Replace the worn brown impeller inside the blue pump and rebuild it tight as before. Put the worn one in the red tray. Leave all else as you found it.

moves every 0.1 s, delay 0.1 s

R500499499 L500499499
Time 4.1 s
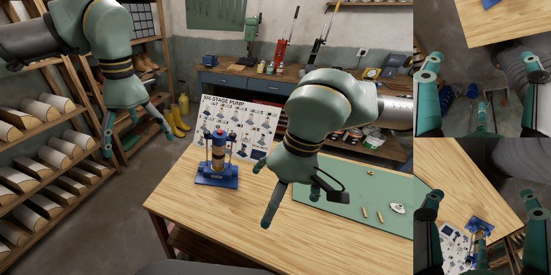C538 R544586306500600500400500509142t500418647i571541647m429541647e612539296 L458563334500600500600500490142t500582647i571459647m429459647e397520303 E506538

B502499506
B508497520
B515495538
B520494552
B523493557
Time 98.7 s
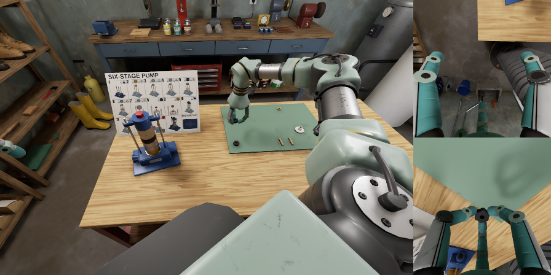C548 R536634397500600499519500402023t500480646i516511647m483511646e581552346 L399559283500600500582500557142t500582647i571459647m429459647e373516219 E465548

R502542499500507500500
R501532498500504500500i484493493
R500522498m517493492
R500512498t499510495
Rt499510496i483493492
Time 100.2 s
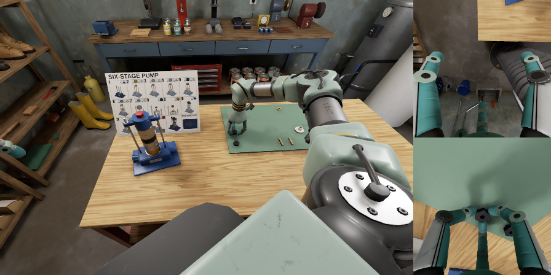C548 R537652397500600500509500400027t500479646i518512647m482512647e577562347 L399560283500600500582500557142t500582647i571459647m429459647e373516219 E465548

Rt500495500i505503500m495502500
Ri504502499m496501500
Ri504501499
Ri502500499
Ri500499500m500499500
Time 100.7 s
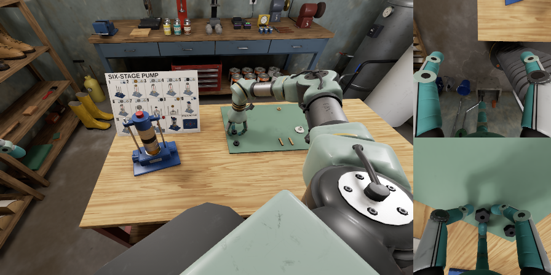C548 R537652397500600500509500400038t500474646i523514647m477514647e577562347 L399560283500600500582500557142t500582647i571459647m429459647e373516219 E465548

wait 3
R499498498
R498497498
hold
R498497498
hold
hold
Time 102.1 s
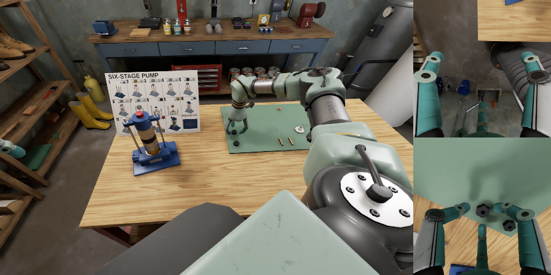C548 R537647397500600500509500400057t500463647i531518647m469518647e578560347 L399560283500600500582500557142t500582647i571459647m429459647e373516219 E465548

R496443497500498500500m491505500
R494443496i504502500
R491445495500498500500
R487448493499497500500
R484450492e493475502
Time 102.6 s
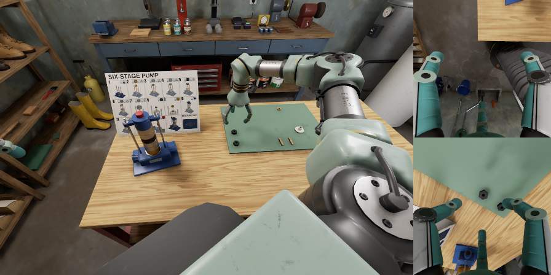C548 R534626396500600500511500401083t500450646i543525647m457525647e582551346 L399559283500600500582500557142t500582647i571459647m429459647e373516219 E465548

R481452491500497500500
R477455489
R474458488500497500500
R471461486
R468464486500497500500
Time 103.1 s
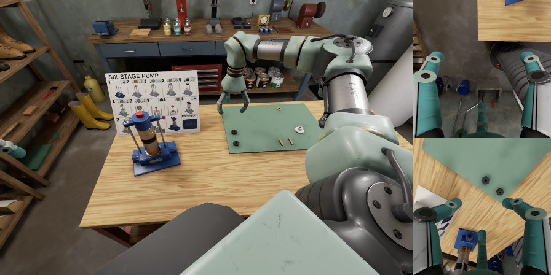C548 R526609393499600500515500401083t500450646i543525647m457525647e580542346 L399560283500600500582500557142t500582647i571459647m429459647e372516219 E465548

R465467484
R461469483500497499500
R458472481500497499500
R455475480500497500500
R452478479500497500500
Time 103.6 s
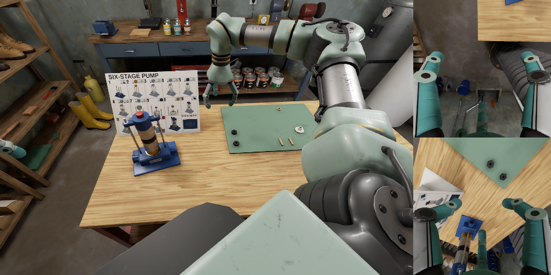C548 R512597387500600500518500402083t500450646i543525647m457525647e573535348 L399560283500600500582500557142t500582647i571459647m429459647e373516219 E465548

R449480478500497500500
R442481475500496500500
R434481472500496500500
R427481469500495500500
R423481467499495500500
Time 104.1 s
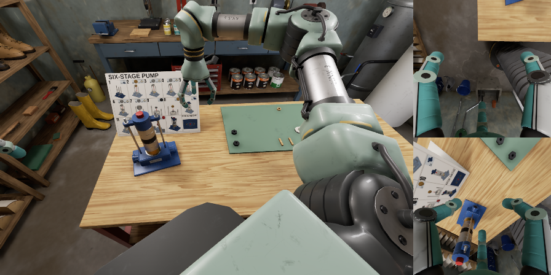C548 R490589378500600500523500403083t500450646i543525647m457525647e557530351 L399560283500600500582500557142t500582647i571459647m429459647e373516219 E465548

R421480466500495501500
R422480466500496501500
R426481467500496501500
R432483470500497500500
R444491475500497500500
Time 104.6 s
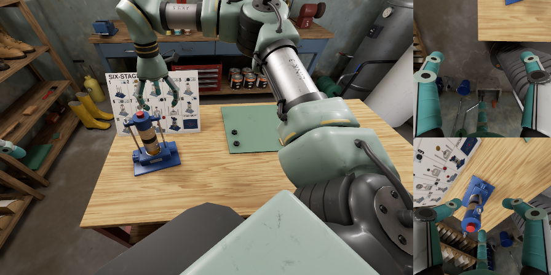C548 R460582366500600500529500404083t500450646i543525647m457525647e531525349 L399560283500600500582500557142t500582647i571459647m429459647e373516219 E465548

R456501480
R472513487500498501500
R485520492
R495517497
R500510498
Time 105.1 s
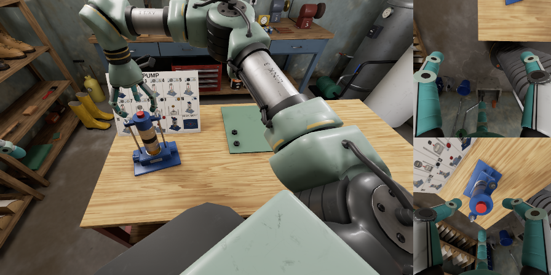C548 R445585360500600500532500405083t500450646i543525647m457525647e515526346 L399560283500600500582500557142t500582647i571459647m429459647e373516219 E465548

hold
hold
hold
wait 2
R502500500
R503500501
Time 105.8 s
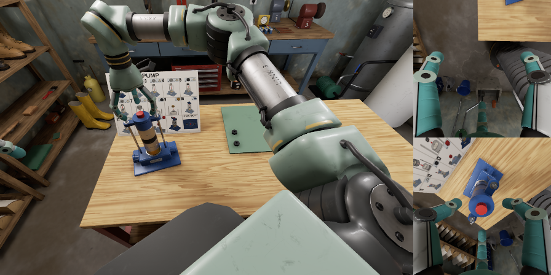C548 R445587359500600500532500405083t500450646i543525647m457525647e515528346 L399560282500600500582500557142t500582647i571459647m429459647e373516219 E465548

hold
R503499500
hold
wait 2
R501507499t500505500i496498500m504497500
R501515499
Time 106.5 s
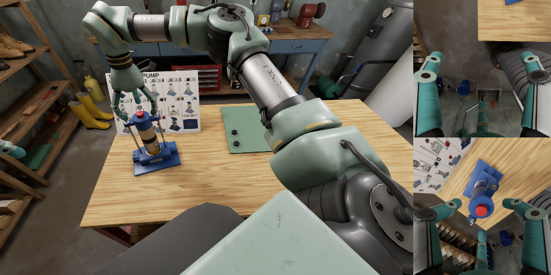C548 R445587360500600500532500405083t500450646i543525647m457525647e515528346 L399560282500600500582500557142t500582647i571459647m429459647e373516219 E465548

R501523500t500505500i496497500m504498500
R501524500t500505500i496497500m504498500
R501518500t500505500i496497500m505498500
Rt500505500i495498500m504497500
Rt500505500i495498500m504497500
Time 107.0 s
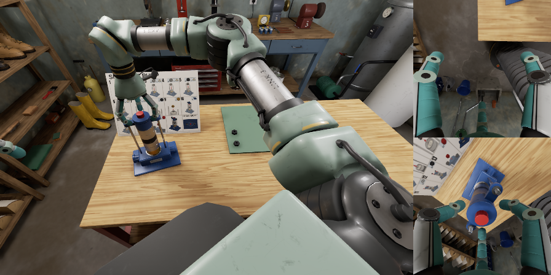C548 R445595360500600500532500405069t500458646i537521647m463522647e515533347 L399560283500600500582500557142t500582647i571459647m429459647e373516219 E465548

Rt500505500i495498500m505497500
Rt500505500i495497500m505498500
Rt500505500i495497500m505498500
Rt500499500i495497500m502499500
Rt500502499i497498499m504498499
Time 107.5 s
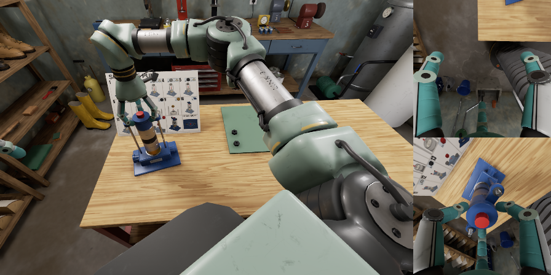C548 R445596360500600500532500405056t500464647i531518647m468519647e515533347 L399560282500600500582500557142t500582647i571459647m429459647e373516219 E465548

Rt500508498i491494497m510494497
Rt500514496i485491494m516490494
Rt500515496i483490494m518490494
Rm517490494
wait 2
Rm517489494
R501497499
R501492499
R501484499
R501473499
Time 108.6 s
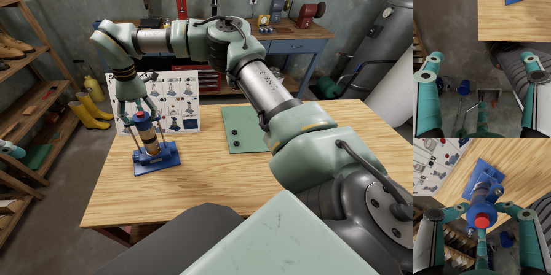C548 R445595360500600500532500405053t500465646i529517647m470518647e515533347 L399560282500600500582500557142t500582647i571459647m429459647e373516219 E465548

R501461498
R502448498
R502440498
R505440500
R509447501
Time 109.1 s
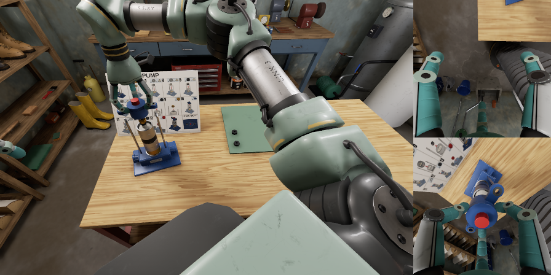C548 R445580360500600500532500405053t500465646i529517647m469518647e515525345 L399560282500600500582500557142t500582647i571459647m429459647e373516218 E465548

R516459504
R523471506
R532485510
R539497512
R548508515
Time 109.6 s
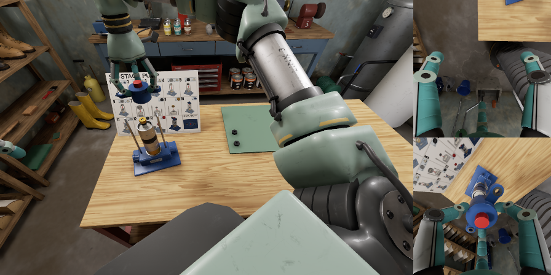C548 R452567362500600500532500405053t500465646i529517647m469518647e520516343 L399560282500600500582500557142t500582647i571459647m429459647e373516219 E465548

R556517518
R562523520
R565526521
R566527521
R566528521
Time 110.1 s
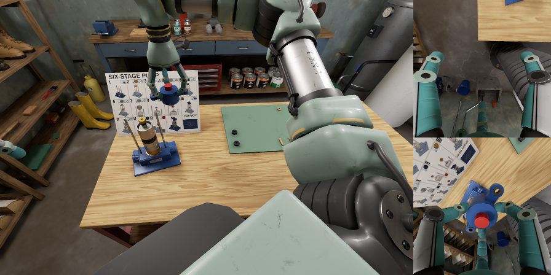C548 R474576370500600500532500405053t500465646i529517647m469518647e539520348 L399560282500600500582500557142t500582647i571459647m429459647e373516218 E465548

R566528521
R566527521
R567527521
R566527521m516488494
R566527521
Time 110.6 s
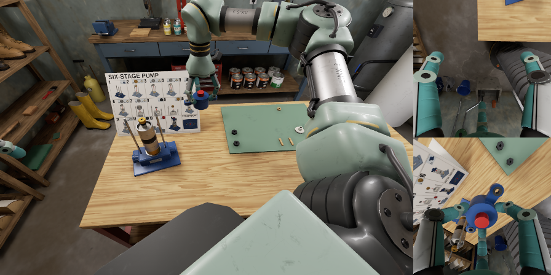C548 R500588379499600500532500405053t500465646i529517647m469518647e562528349 L399560282500600500582500557142t500582647i571459647m429459647e373516218 E465548

R566527521
R566527521
R566527521
R566527521
R566527521
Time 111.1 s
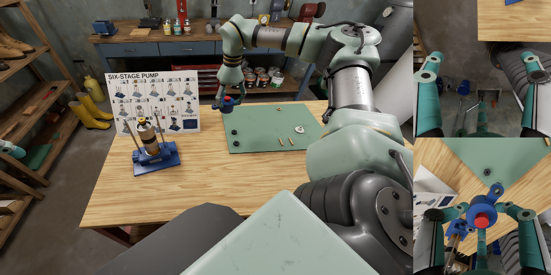C548 R525600389499600499532500405053t500465646i529517647m469517647e580536345 L399560282500600500582500557142t500582647i571459647m429459647e372516218 E465548

R566527521
R565526520
R562525519
R559524518
R553525516
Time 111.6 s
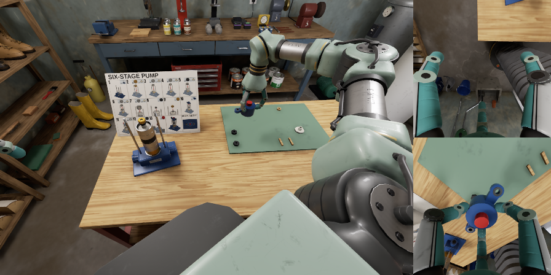C548 R550612397499600499532499405053t500465646i529517647m469517647e591543340 L399560282500600500582500557142t500582647i571459647m429459647e372516218 E465548

R546527514
R537531511
R529535508
R520540505
R513544503
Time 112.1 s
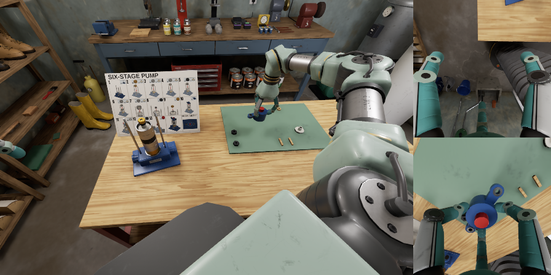C548 R566626403500600499532499405053t500465646i529517647m469517647e593549339 L399560282500600500582500557142t500582647i571459647m429459647e372516218 E465548

R508543501
R504538499
R501528498m517490494
R500519498
R500509498
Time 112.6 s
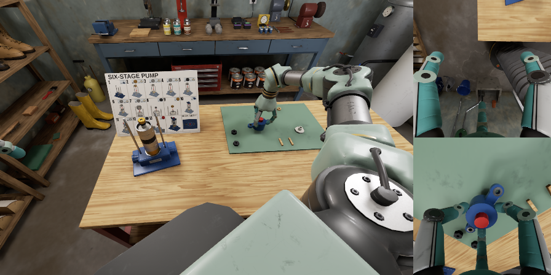C548 R569642404500600499532499405053t500465646i529517647m469517647e590556341 L399560282500600500582500557142t500582647i571459647m429459647e372516218 E465548

hold
hold
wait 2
R500499498t500510497i488492496m513492496
Rt500503499i496497499m504497499
Rt500499500i501500500m499500500
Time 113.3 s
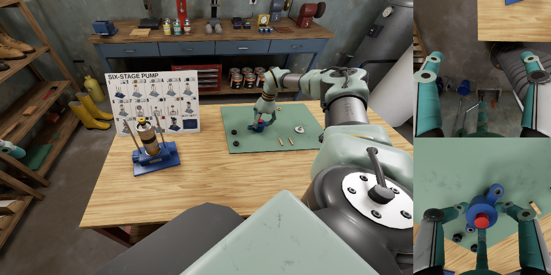C548 R569644404500600500532500405054t500465646i529517647m469517647e589558342 L399560283500600500582500557142t500582647i571459647m429459647e372516219 E465548

Rt500498500i502501500m498501500
Rt500497500i503502500m497502500
Rt500496500i503502500m497502500
Rt500491500i509505500m493505500
Rm494504500
hold
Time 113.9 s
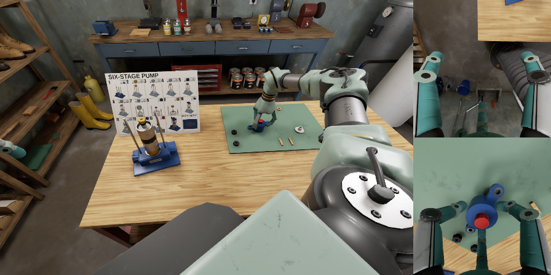C548 R569644404500600500532500405065t500459647i534520647m464520647e589558342 L399560283500600500582500557142t500582647i571459647m429459647e372516219 E465548

hold
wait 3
R499498498
R498497498
hold
R498497498
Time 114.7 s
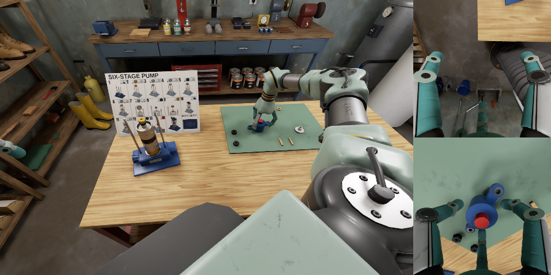C548 R569644404500600500532500405076t500453647i540523647m460523647e589558342 L399560283500600500582500557142t500582647i571459647m429459647e372516219 E465548

hold
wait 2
R500485498500502500500t500508500i493496500m507496500
R499472498500503500500t500512500i490494500m511494500e503485499
R495459496500506500500t500512500i490494500
R489454494500509500500t500502500i498499500m502499500
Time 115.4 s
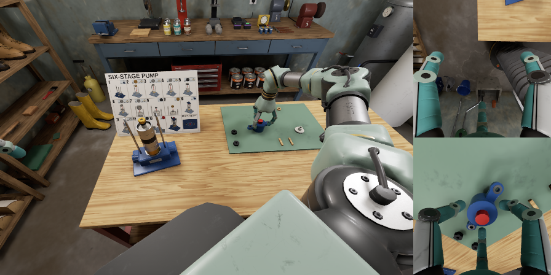C548 R569641404500600500530500405065t500460647i535520647m465520647e590556341 L399560283500600500582500557142t500582647i571459647m429459647e372516219 E465548

R479456490500512500500t500506499i492495498m508495498
R469460487500514500500t500501500i498499500m502499500
R456465483500516500500t500507499i492495498m508495498
R445467479500519500500t500502501i499499501m500500501
R436467476500523500500t500504499i495497499m505497499
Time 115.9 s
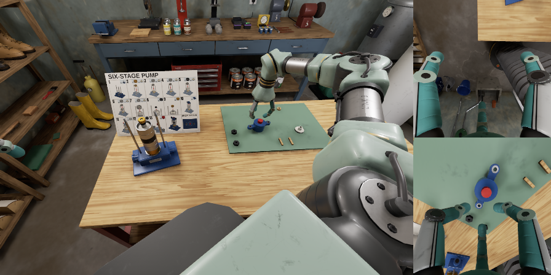C548 R560625401499600500515500401047t500468646i527516646m473516646e592548340 L399559283500600500582500557142t500582647i571459647m429459647e372516219 E465548

R430465474500526500500t500499501i501501501m498501501
R428464472500528500500t500499500
R427464472499530500500
R426465471499531500500
R426465472499532500500e456482517
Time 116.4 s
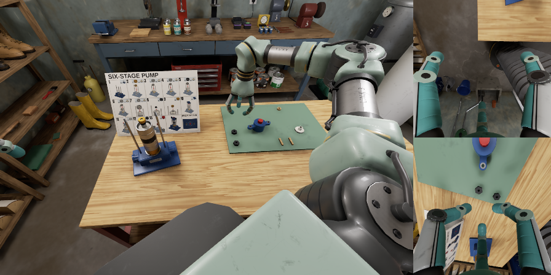C548 R534612392500600500481500402045t500469647i526515647m474515647e586543344 L399559283500600500582500557142t500582647i571459647m429459647e373516219 E465548

R426465472500533500500
R426464472500533500500
R426465471500534500500
R426465471500533500500
R426465471500533500500
